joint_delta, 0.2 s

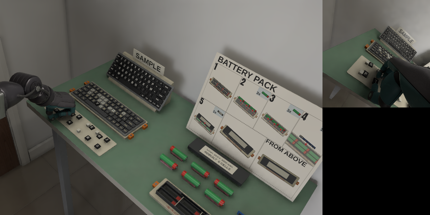R joints -13 80 39 -12 -45 21, 657 122 -5, -1 0 -100, 100 -5 -1, 4, tips 18 31 104, 18 65 105, 6 36 87, -9 31 79, -18 32 70. Torso joints 649. Base. Camera 216 -596 811, 61 42 -67, 66 -75 12

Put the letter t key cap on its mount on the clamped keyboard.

R501500500501500498501t499499500i500501500m500501500r500500500l500500501 B500500500
